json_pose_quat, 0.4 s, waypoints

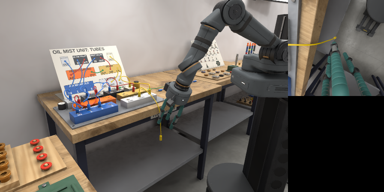R 515 176 772, 27 -23 -94, -93 -33 -18, 55. Base. Camera 566 995 1184, 6 -94 -33, -100 -7 0
{"arm": {"position": [0.515, 0.176, 0.772], "rotation": [0.016, 0.794, -0.580, 0.179], "gripper": 0.055}, "base": [0.000, 0.000, 0.000]}

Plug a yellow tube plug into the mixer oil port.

{"arm": {"position": [0.515, 0.145, 0.688], "rotation": [0.009, 0.794, -0.578, 0.188]}}
